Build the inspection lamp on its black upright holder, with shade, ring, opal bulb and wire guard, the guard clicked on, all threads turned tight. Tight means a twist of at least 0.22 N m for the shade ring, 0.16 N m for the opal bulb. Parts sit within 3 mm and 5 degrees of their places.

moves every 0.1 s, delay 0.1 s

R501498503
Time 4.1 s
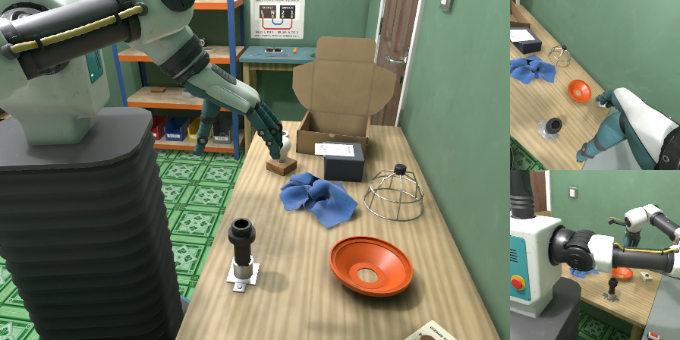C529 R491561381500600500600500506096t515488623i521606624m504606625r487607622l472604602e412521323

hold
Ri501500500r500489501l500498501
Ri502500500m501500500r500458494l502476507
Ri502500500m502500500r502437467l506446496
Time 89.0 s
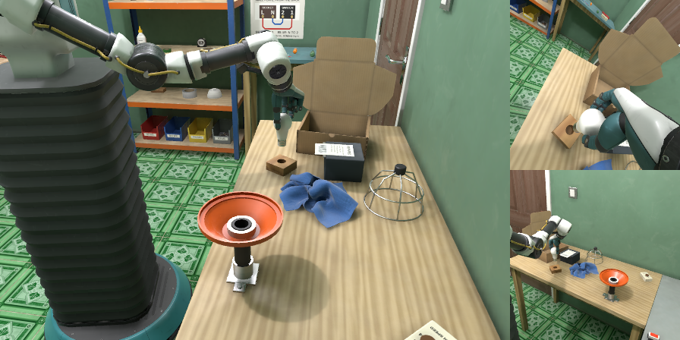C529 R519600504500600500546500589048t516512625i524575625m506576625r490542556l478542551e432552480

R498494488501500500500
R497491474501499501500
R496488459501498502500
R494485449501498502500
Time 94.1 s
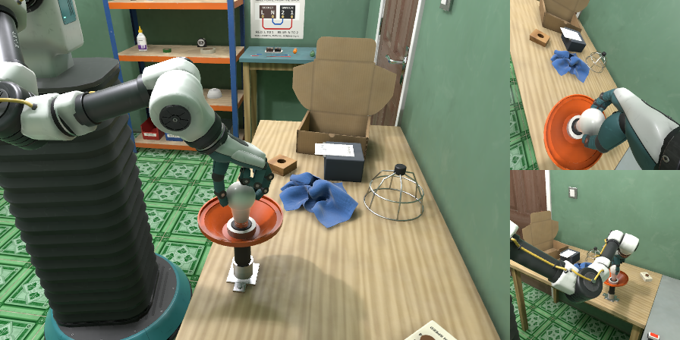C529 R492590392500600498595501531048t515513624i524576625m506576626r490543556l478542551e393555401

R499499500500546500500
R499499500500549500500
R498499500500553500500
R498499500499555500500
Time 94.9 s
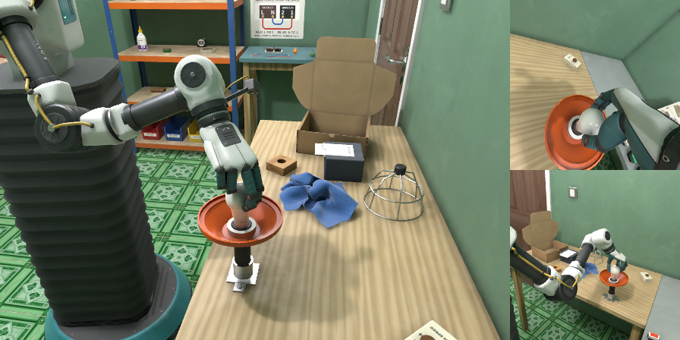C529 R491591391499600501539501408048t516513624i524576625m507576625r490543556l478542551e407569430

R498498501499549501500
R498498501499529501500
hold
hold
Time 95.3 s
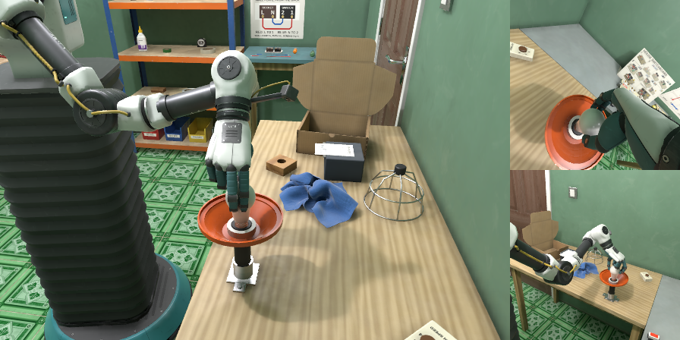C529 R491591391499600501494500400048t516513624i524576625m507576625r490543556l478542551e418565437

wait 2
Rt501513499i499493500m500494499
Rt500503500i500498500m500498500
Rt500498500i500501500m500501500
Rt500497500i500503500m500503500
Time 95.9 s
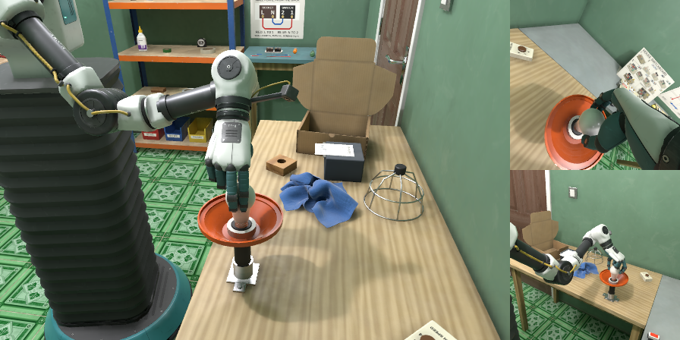C529 R491591391498600500494500400052t516511624i524577625m507577626r490543556l478542551e418565437

Rt500494500i500508500m500508500r500499501l500500501
Rt499495500i500508500m500508500r500498503l500498503
Rt499499500r500497504l501497504
Rt499502500m499502500r500499506l500499503
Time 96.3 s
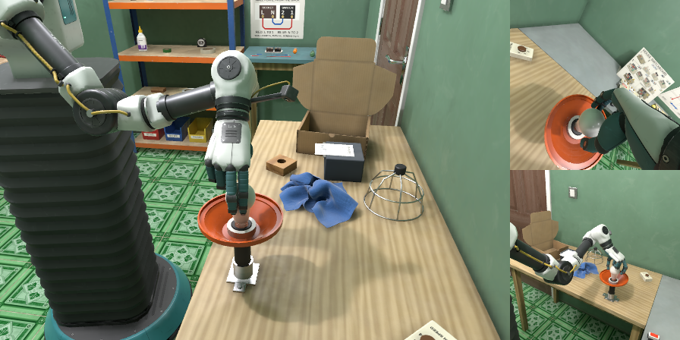C529 R491591391498600500494500400064t516506625i524585625m507585625r490541559l478540553e418565437

R499497501500494499500i500499500m499499500r500499507l501499506
R499496502500474499500t500506500i499496500m499496499r500500505l501499504
R499496502500455500500t500502500i500499500m500499500r500500503l501499504
R498497502499446500500
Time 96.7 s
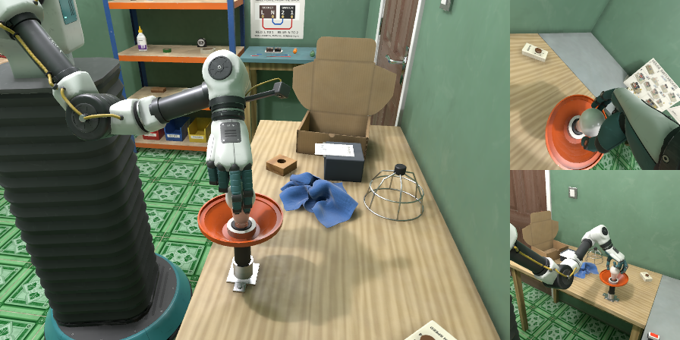C529 R491590392498600500537501407057t515511625i524583625m506583625r490540566l479539559e410569432

R498497501500444499500i500501500
R499498501500443499500
R500497502500444500500
R500498502501446500500
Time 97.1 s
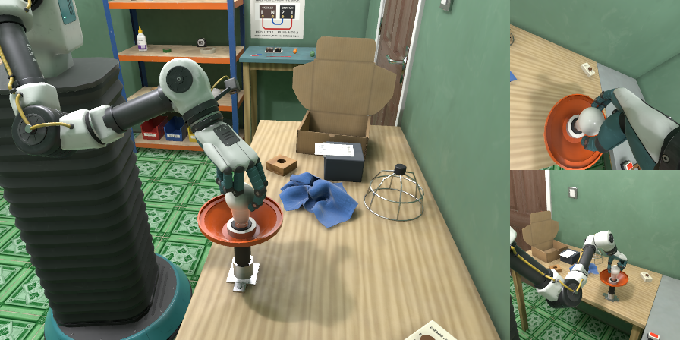C529 R491590392499600498588500453059t515510625i524584625m506584625r490540566l479539560e394566413

R499498502501447500500
R499497501501451499500
R500497500501454499500
R500497500501456500500
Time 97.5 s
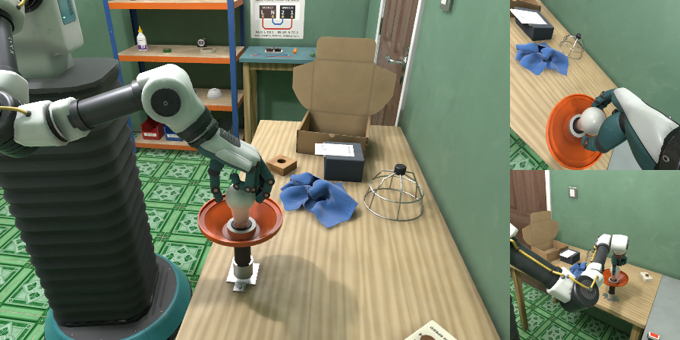C529 R491590392500600498597501524059t515510625i524584625m506584625r490540566l479539560e391555401

R500498500501456500500
R500498500501458500500
R500498501501463500500
R500497502500471500500t500507500i500493500m500493500
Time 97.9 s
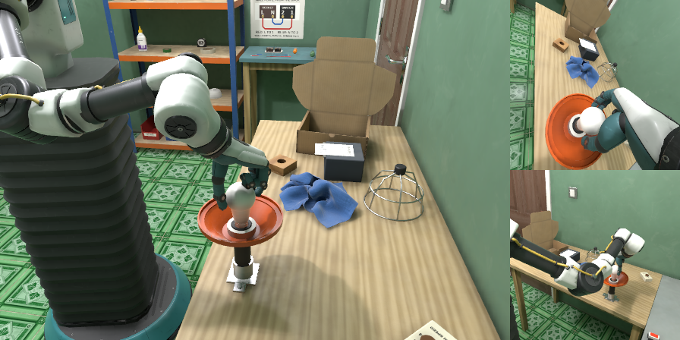C529 R491590392500600500563500577058t515510625i524583625m506584625r490540566l479539560e405550404

R499498502500484500500t500512500i500488500m500488500
R498499501500498500500t500511500i500488500m500488500
R497500500499520500500t500503499i500500499m500500499
R497500500499538500500t501512498i499498499m500498498r500500498l500500498
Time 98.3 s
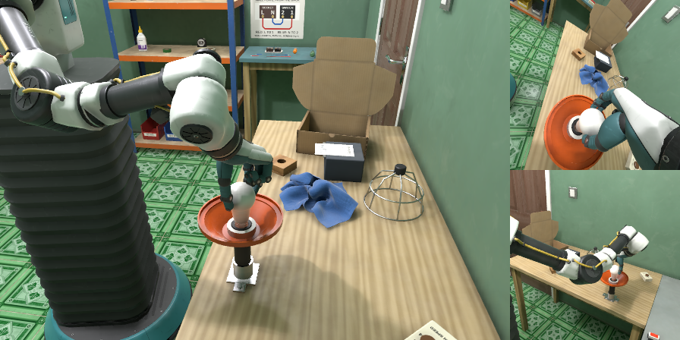C529 R492590392500600500565500576050t515513625i524578626m506578626r490540566l479539560e406550404

R497499500500545500500t502518497i499495499m500495497r500500497
R498499501500545499500i499492499m500492498l501500497
R499499502500545499500t502516498i499489499m500489498r500500497l501501497
R500498502500547499500r500500497
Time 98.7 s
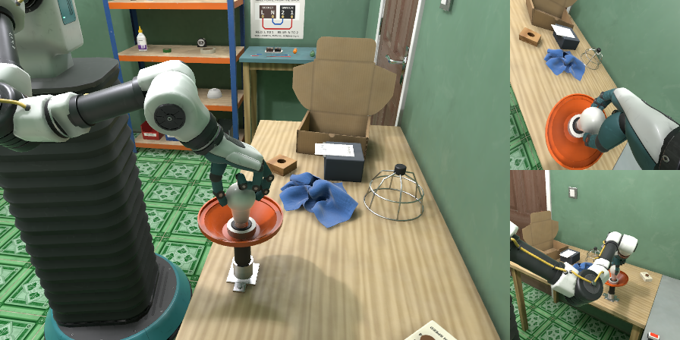C529 R491591392500600500599500514049t515516624i524580625m507580625r490540562l479539556e390555400

R500498502500548500500r500500497l500500498
R499498502500550500500r500500497l500500498
R499498501499553499500
R499498501499557499500r500501497l500501498
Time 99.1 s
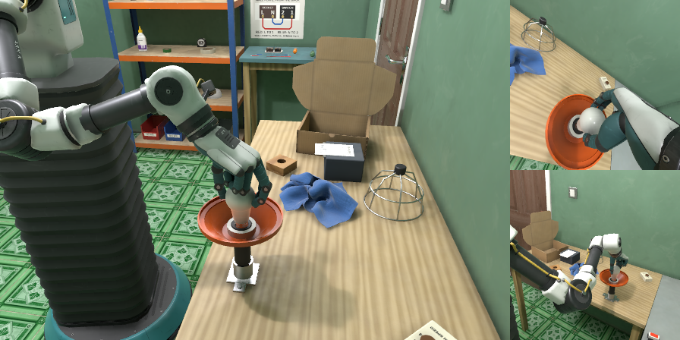C529 R491591392500600501588500452049t515515624i524579625m507579625r490540559l479540554e393566413

R499498501499559500500
R499498501499557500500
R499498501499546500500t501518497r499501499l500501499
R499498501499532500500t501512499i499494500m500494499r500501499
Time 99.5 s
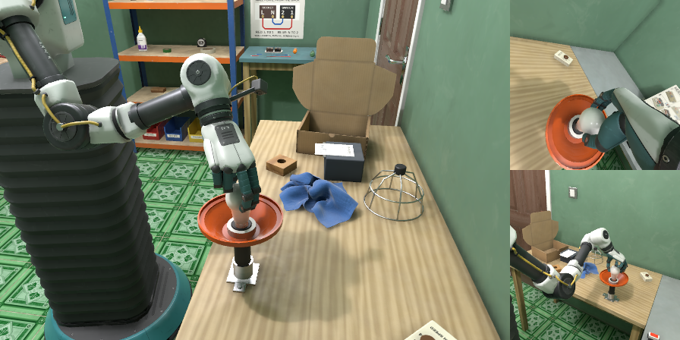C529 R491591392500600500529500404049t515515624i524578625m507579625r490541557l479541552e409569432

R499497501499517500500t500503500i500499500m500499500r501500500l500499500
R498497501499498500500t500499500i500502500m500502500r500499501l500499501
R499497500500471500500t501497500i500504500m500504500
R499497500500450500500t500496500i500504500m500504500
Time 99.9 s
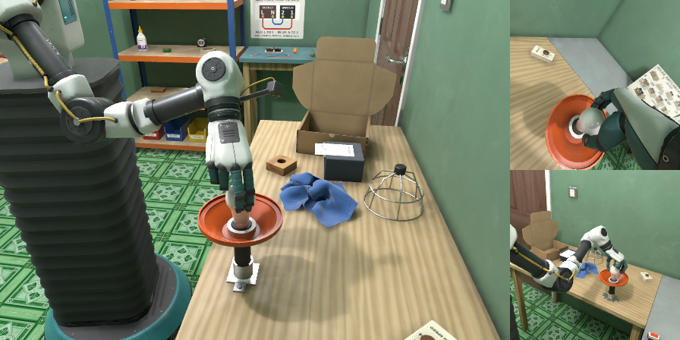C529 R491591392500600500532500405053t516513625i524581626m507581625r490541558l478540553e408569431

R498497500500442500500t500497500
R498497501500440500500m500501500
R500497502500440500500r500500503l501499502
R500498503500443499500t499500500r500500504l501498503
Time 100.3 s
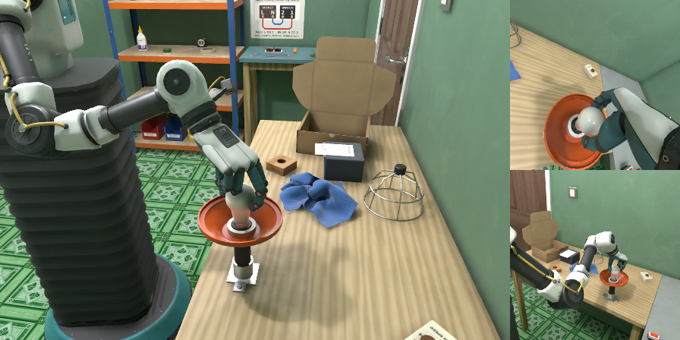C529 R491591391499600499591501460059t516510625i524584626m507584626r490541559l478540553e392565411

R500498503501448499500l501499505
R500497502501452500500r500500502
R500496502501454499500i499500500r500500502l500501503
R500497502501456499500r500500502l500500502
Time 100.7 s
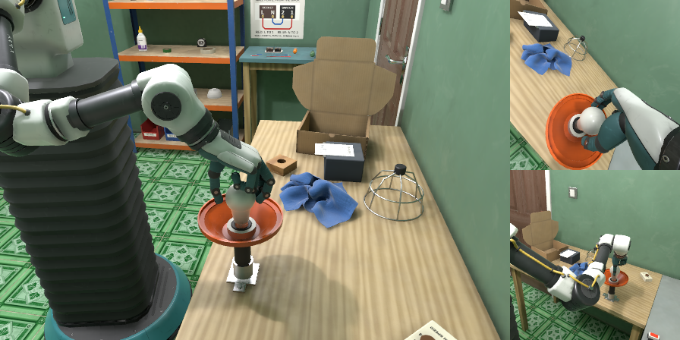C529 R491590392499600499596501529059t515510625i524584626m507584626r490540563l479539558e392554400

R500498500500457500500r500500502
R500498501500460500500r500500502l500500501
R500497502500464500500r500500502
R499498502500474500500t500512500i500488500m500488500
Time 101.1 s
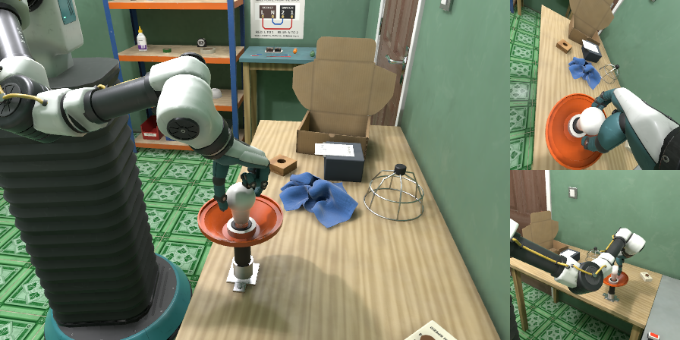C529 R491590391500600499565501576059t515510625i523584626m507584626r490540565l479539560e406550405

R499499502
R498500501500507500500t500511500i500489500m500489500
R497499499500528500500t500506499i500500499m500499499l500500499
R497499499500541500500t501514498i499498499m499497498r500500497l501500497
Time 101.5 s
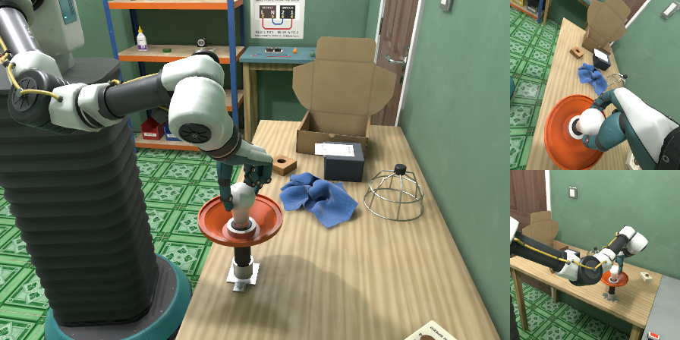C529 R491590392500600500569500572050t514513625i524578626m507578627r490540566l479539560e404550404

R497499500500546499500t502519497i499494499m499493497
R499499502500546499500t502516497i499491499m499490497r500500497l501501497
R499499502500546499500t502516497i499488498m500488497r500500497l501500497
R500498502500546499500l500500498
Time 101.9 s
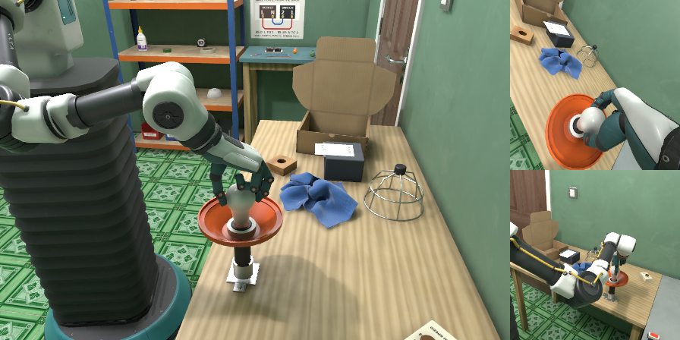C529 R491591392500600500600500507048t515516624i524579625m506579625r490540561l479539555e390556401

R500498502499547500500r500500497l500500498
R499498501499549500500
R499498501500553499500t501517497i499490499r500500497l500501498
R499498501500557499500
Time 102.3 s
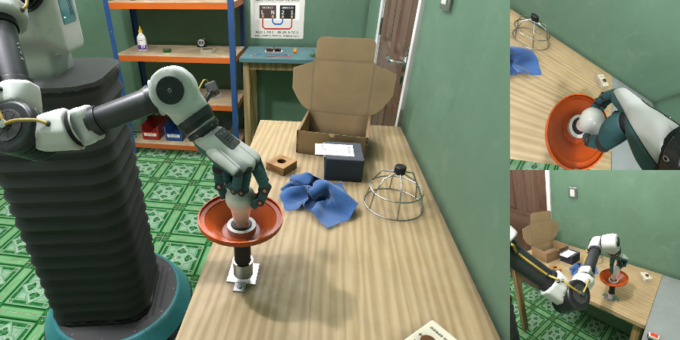C529 R491591392500600501585500447048t516515624i524578625m507578625r491540559l479540553e394567414

R499498501499559500500
R499498501499554501500t501518497r499501498l500501498
R499498502499543501500
R499497501499527500500
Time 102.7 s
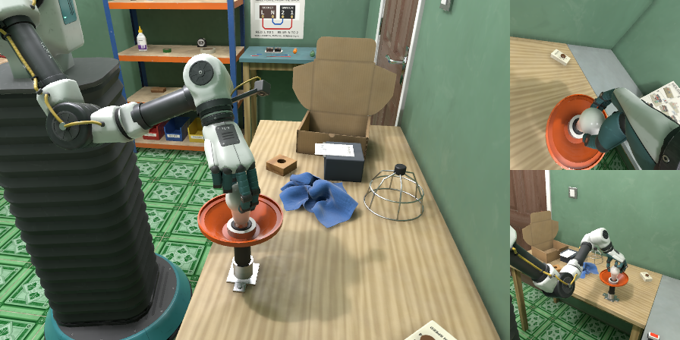C529 R491591392500600500520500402048t515515624i524578625m506578625r490541556l478541551e410569433

R498497501499512500500i498491499r500502499l500501500
hold
hold
Rt501514498i499493499m500493498
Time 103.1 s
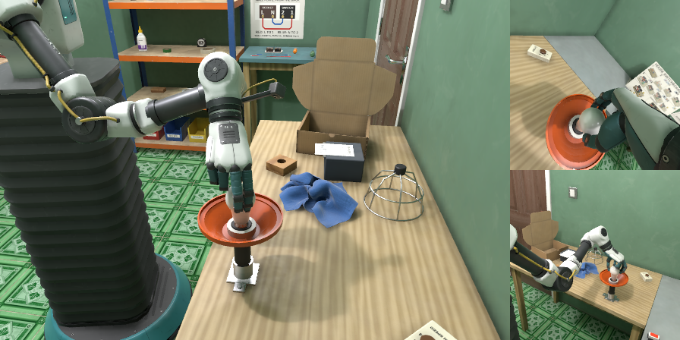C529 R491591392500600500514500401048t516515624i524578625m506578625r490543556l478542551e413568435

R499496501500495500500t500505500i500498500m500498500
R499496500500475500500t500499500i500501500m500501500r500499500
R499496500500453500500t500497500i500503500m500503500
R498497500500442500500t500496500i500504500m500504500
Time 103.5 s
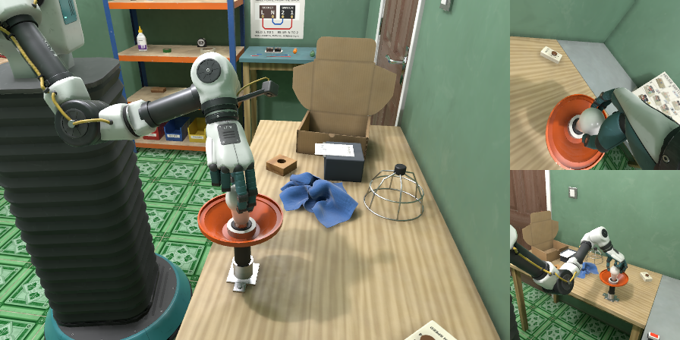C529 R491591392499600500546500411053t516513624i524580625m506580625r490542556l478542551e405570428

R499498501500440499500
R499498502500441499500m500502500r500500502l500499501
R500498502500443500500r500499504l500498503
R500497502501447500500t499500500r500501505l501498505
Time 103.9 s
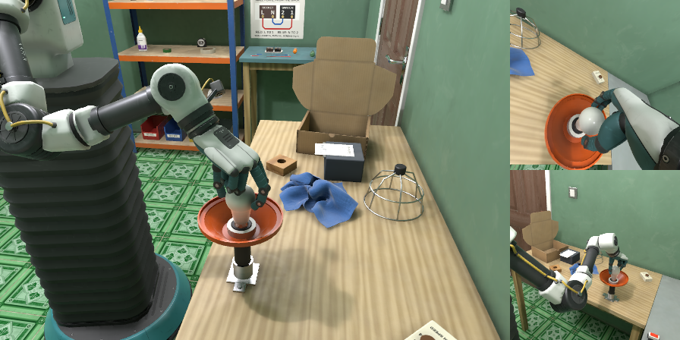C529 R491591392499600499597500475058t516510624i524583626m506583625r490541558l478541552e390563407

R500497502501452500500r500499506l501499503
R500498501501455499500
R500498501501456499500r500498503l500500502
R500498500501457500500r500500502
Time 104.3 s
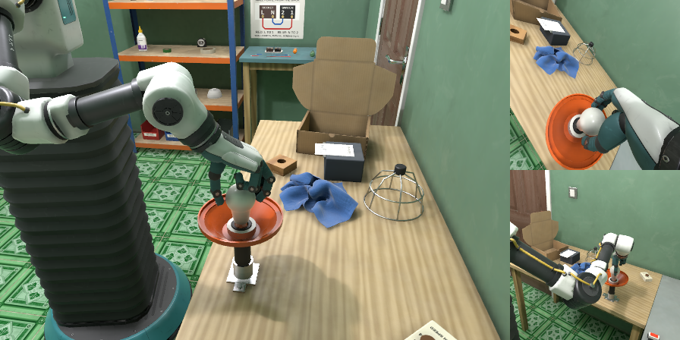C529 R491591392500600499591501541058t515510624i524583626m506583625r490540564l478540556e394553400

R500497501500460500500r500500502
R500497502500463500500l500500502
R499498502500471500500t500510500i500491500m500490500l501499502
R499499502500485500500t500512500i500488500m500488500
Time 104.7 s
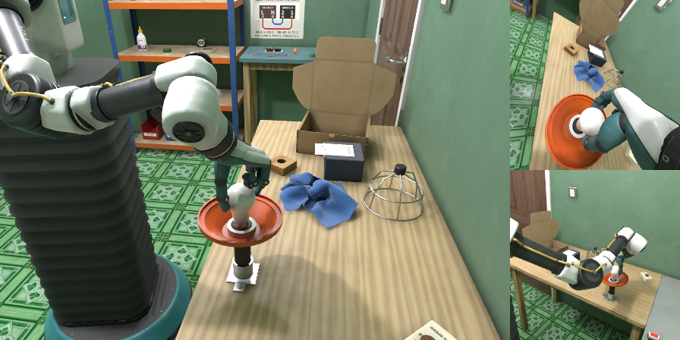C529 R491591392500600500559500581054t515512625i524581626m506581626r490540566l478539559e409549406

R498500501500503500500t500512500i500489500m500489500
R497500500499524500500t500505499i499500499m500499499
R497500499499539500500t501514498i499498499m500498498r500500497l500501498
R497499500500545499500t502519497i498494499m500494497l501500497
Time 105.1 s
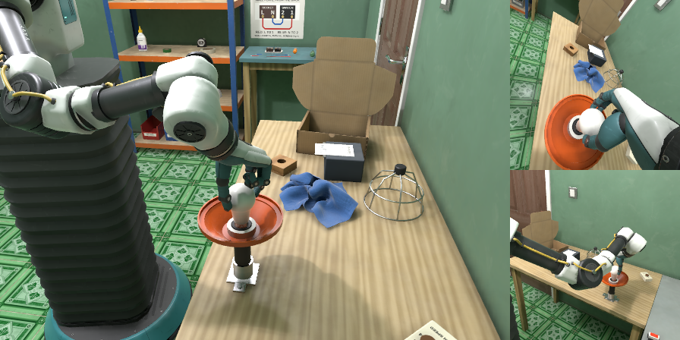C529 R491591392499600499578501563050t514515624i524579625m506579626r490540565l479539559e400551402

R498499501500546499500t502516498i499491499m500491498r500500497l501500497
R499499502500544499500t502516498i499489499m500488498r500500497l501500498
R500499502500545499500r500500497l500500498
R500499502500546500500r500500497l500500498
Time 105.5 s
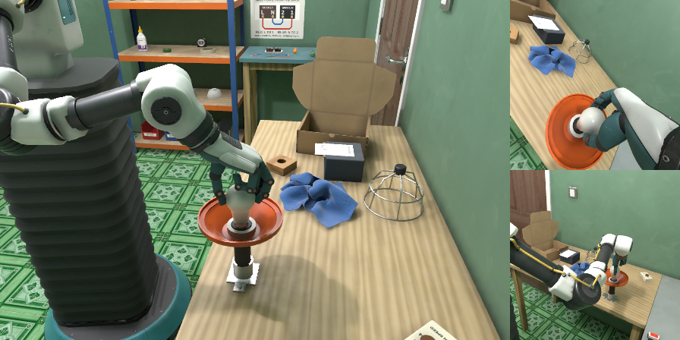C529 R491591392500600500600500504048t515516624i524579625m507579626r490540561l479539555e389557402

R499499502500549500500
R499499501500553499500t502517497r500501497l500501498
R499499501499557499500
R499499501499560500500
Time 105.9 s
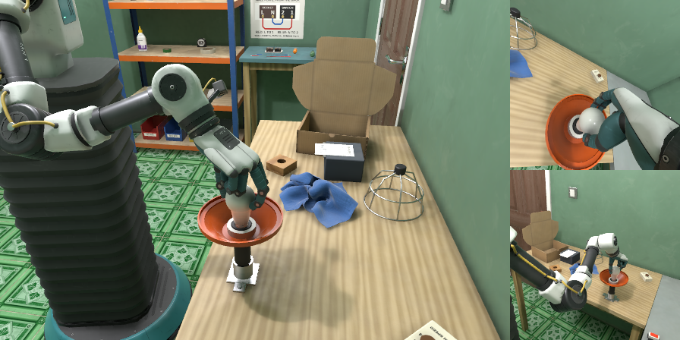C529 R491591392500600500569500428048t516515624i525579626m507578626r491541558l479540553e396569418

R499498501499557500500m499491498r499501498l500501498
R499498502499547500500
R499498501499533500500t500512498i499494499m500494498r500501499l500500499
R499497501499516500500t500503500i500499500m501499500r501500501l500499501
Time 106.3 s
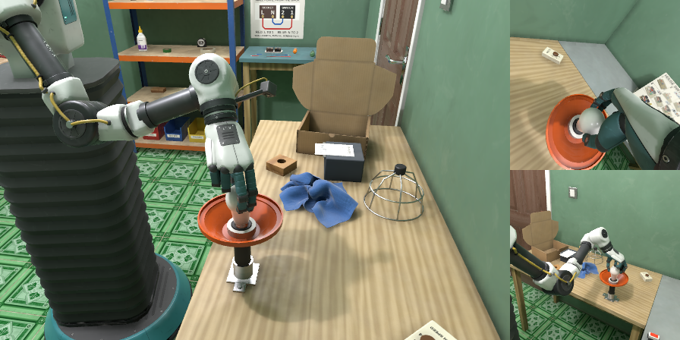C529 R491591392500600500517500401049t515514624i524578625m506578625r490541556l478541551e411569434

R498497501500499500500t501499500i500502500m501502500
R498497501500472500500t501497500i500504500m500504500r500499501
R499497500500451500500t500496500i500504500m500504500
R499497500499440500500
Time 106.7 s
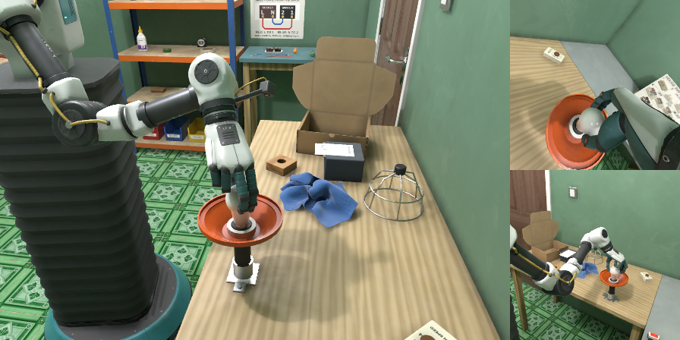C529 R491591392500600500549500413056t516511624i524582626m507582626r491541558l478540552e404570427

R499497501500439500500m500502500r500500502l501500502
R499498502500441500500r500498503l500500503
R500497503501444499500t499500500i499500500r500500505l500499503
R500497503501448499500
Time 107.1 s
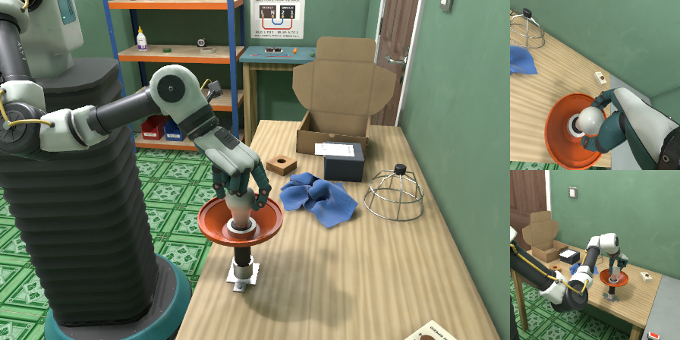C529 R491591392499600499598501478059t516510624i524583626m507584626r491539561l478540555e390562407

R500497502501452499500r500500503l500500502
R500497501501455499500
R500497501500456499500r499500502l501500502
R500497501500456500500r499501502l501500503
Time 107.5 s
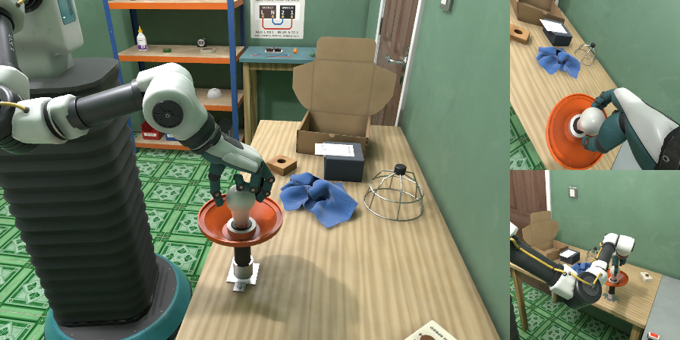C529 R491591392500600499590501543059t515510624i524583626m507584626r490540564l478539557e394553400

R500498501500460500500r500500502l500500502
R500498501501465500500r500500501
R499498502500475500500t500512500i500488500m500488500l500500501
R499498502500487500500
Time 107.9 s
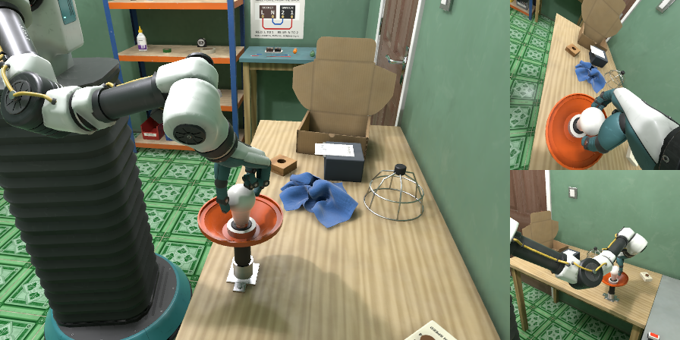C529 R491591392500600500559500581054t515512625i524581626m507581626r490540566l478539559e409549406

R498499501499507500500t500511500i500489500m500489500
R497500499499528500500t500506499i500499499m499499498l500500499
R497499499500541500500t501514498i499497499m499497498r500500497l500500497
R497499500500545499500t503519497i498493498m499493497l501500497
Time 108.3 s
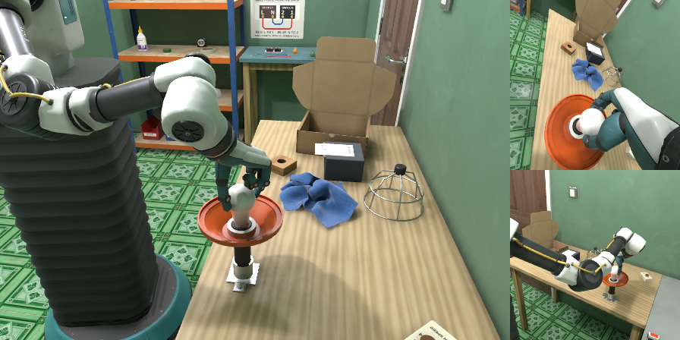C529 R491591392499600500585501553050t514515624i524580626m506580626r490540564l478539558e399552402

R499499502500545499500t502516498i498490499m500490498r500500497
R500499502500544499500t502516497i499488498m500488497r500500497l501501498
R500498502500545499500l501501498
R499498502500546500500r500500497l500500498
